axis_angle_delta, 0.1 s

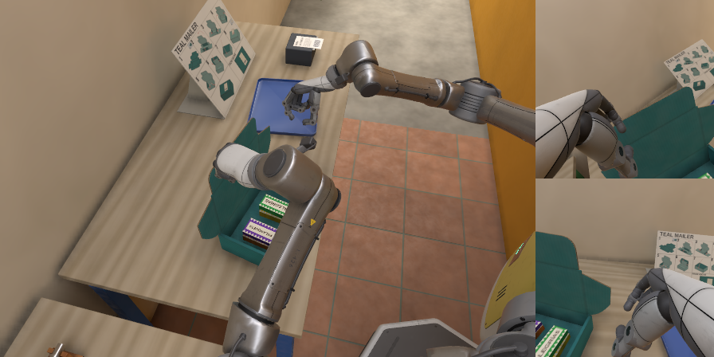R 724 -164 215, -5 47 -88, 99 12 1, 14, tips 16 29 122, 18 71 123, 6 47 80, -11 44 71. L 664 139 319, 29 -19 -94, -95 -15 -26, 12, tips 16 -31 122, 18 -70 124, 7 -47 80, -11 -44 71. Base. Camera 272 492 957, 41 -47 -78, -78 -63 -3

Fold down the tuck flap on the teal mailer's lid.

right position: 3.2 2.2 0.1; rotation: 0.29 0.16 -0.94 4.8; gripper: 1.0; thumb: 0.0 0.4 -0.1; index: 0.0 -0.4 -0.1; middle: 0.0 0.1 0.0; ring: 0.0 -0.1 0.0
left position: 3.4 -3.0 0.6; rotation: -0.24 -0.30 0.92 2.7; gripper: 1.2; thumb: 0.0 0.0 0.0; index: 0.0 0.0 0.0; middle: 0.0 0.0 0.0; ring: 0.0 0.0 0.0
base: 0.0 0.0 0.0
